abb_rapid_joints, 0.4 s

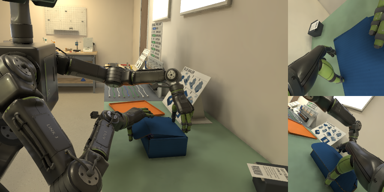R joints 39 34 -72 123 -9 -42 59, 434 47 96, 47 43 -77, 57 52 64, 96, tips 17 -21 118, 21 106 124, 4 106 125, -13 107 122, -28 103 103. L joints 72 14 -59 53 78 -75 -46, 615 62 87, 3 15 -99, -25 96 13, 82, tips 13 3 124, 23 -94 125, 6 -94 125, -10 -41 66, -22 -40 59. Torso joints 452. Base. Camera 273 -841 473, 19 95 -26, 98 -18 4
T_ROB_R: MoveAbsJ [39.5,34.5,-71.9,123.0,-9.4,-42.0,59.4], vmax, fine, tool0;
T_ROB_R: g_MoveTo 96.0;
T_ROB_R: Set_thumb [17.4,-21.3,118.1];
T_ROB_R: Set_index [21.2,106.0,124.1];
T_ROB_R: Set_middle [4.3,106.5,125.5];
T_ROB_R: Set_ring [-12.6,106.9,121.7];
T_ROB_R: Set_little [-28.0,103.0,103.0];
T_ROB_L: MoveAbsJ [71.6,13.6,-59.2,52.7,77.6,-75.0,-46.2], vmax, fine, tool0;
T_ROB_L: g_MoveTo 81.7;
T_ROB_L: Set_thumb [12.8,2.5,124.0];
T_ROB_L: Set_index [22.9,-94.3,125.2];
T_ROB_L: Set_middle [6.4,-94.1,125.4];
T_ROB_L: Set_ring [-9.6,-40.5,65.5];
T_ROB_L: Set_little [-21.5,-39.5,59.0];
Set_torso [452.3];
Set_base [0.0,0.0,0.0];

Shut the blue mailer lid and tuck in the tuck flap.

T_ROB_R: MoveAbsJ [46.9,34.3,-72.4,122.1,-2.2,-43.5,58.5], vmax, fine, tool0;
T_ROB_R: Set_thumb [9.0,-16.1,119.8];
T_ROB_R: Set_index [21.5,105.5,123.6];
T_ROB_R: Set_middle [4.3,106.4,124.7];
T_ROB_R: Set_ring [-12.6,107.1,121.7];
T_ROB_R: Set_little [-28.3,104.2,102.0];
T_ROB_L: MoveAbsJ [69.6,15.2,-58.6,55.1,78.4,-74.4,-46.4], vmax, fine, tool0;
T_ROB_L: g_MoveTo 66.9;
T_ROB_L: Set_thumb [20.1,-4.8,124.8];
T_ROB_L: Set_index [26.5,-93.2,125.2];
T_ROB_L: Set_middle [6.4,-94.3,125.4];
T_ROB_L: Set_ring [-9.6,-40.6,65.7];
T_ROB_L: Set_little [-21.5,-39.6,58.4];
Set_torso [451.2];
Set_base [0.1,0.0,0.0];
